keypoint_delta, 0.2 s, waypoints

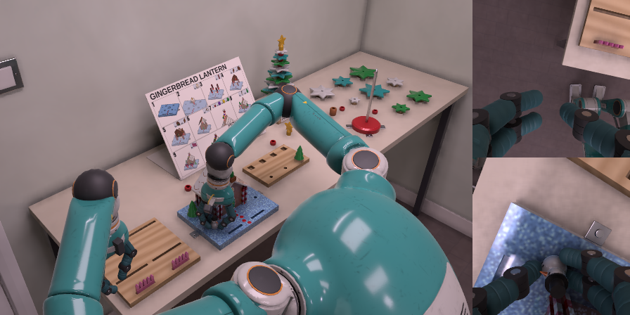R -56 897 942, -7 100 2, -96 -7 27, 16, tips 0 -17 145, 12 15 146, -12 17 146. L -241 733 609, -1 100 1, 60 -1 80, 15, tips 0 16 145, 12 -16 147, -12 -16 147. Base. Camera 937, 0 58 82, 100 0 0

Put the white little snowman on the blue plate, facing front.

R500501501507500497495500500t500497500i500504500m500504500 L500500500503500504497500497t500500500i500500500m500500500 B501500500
